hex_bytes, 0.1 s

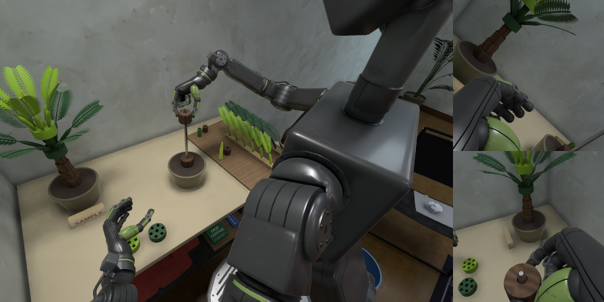R -107 413 652, 1 77 -64, -100 1 0, 24, tips 15 19 124, 16 72 125, 6 45 63, -10 42 56, -22 42 51. L -197 538 350, 38 8 92, 92 2 -39, 58, tips 15 -11 124, 21 -83 126, 4 -83 125, -13 -84 122, -28 -85 109. Base. Camera 745, 6 66 75, 100 -9 0

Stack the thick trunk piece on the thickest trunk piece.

78B802892800800800E81800800800800800800800800800800800800800800800800800800800800800654800800800800800800800800800800800800800800800800800800
